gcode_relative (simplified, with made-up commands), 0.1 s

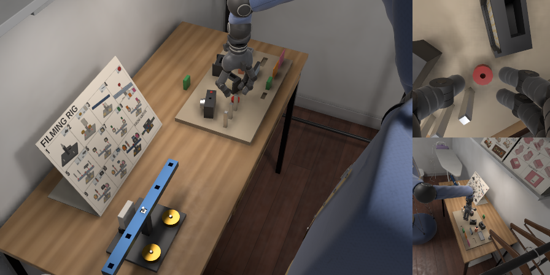R 724 -431 77, 0 0 -100, -42 -91 0, 40, tips 0 -32 176, 15 31 178, -15 31 178. Base. Camera 21 590 1156, 43 -52 -73, -77 -64 0

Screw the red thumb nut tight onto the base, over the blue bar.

G91 G1 X-0.3 Y0.7 Z-4.5 A0.0 B0.0 C1.5 S40.7
